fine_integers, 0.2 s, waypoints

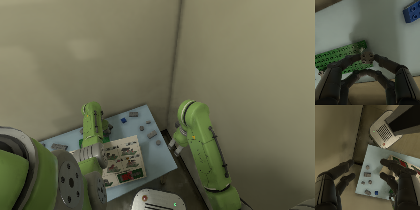R 344 -53 312, 0 0 -100, -77 63 0, 60, tips 18 -38 146, 18 37 147, -18 37 147, -18 -38 147. L 431 418 56, -8 -2 -100, 24 -97 0, 25, tips 19 20 146, 18 -21 146, -18 -5 141, -18 5 141. Base. Camera 104 14 929, 57 10 -81, 17 -99 0
34439,-5337,31231,13451,-28367,-1,5956,1842,-3807,14640,1842,3749,14651,-1842,3749,14651,-1842,-3796,14654,43110,41760,5611,31056,3826,-1214,2482,1861,1987,14609,1842,-2094,14593,-1842,-509,14109,-1842,492,14108,0,0,0

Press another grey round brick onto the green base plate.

34455,-5356,31225,13452,-28371,14,5984,1842,-3873,14678,1842,3765,14656,-1842,3765,14656,-1842,-3847,14658,41338,44643,5629,30568,6313,-1216,1032,1868,-786,13313,1842,1739,12551,-1842,1605,12871,-1842,-1618,12870,-15,1,0
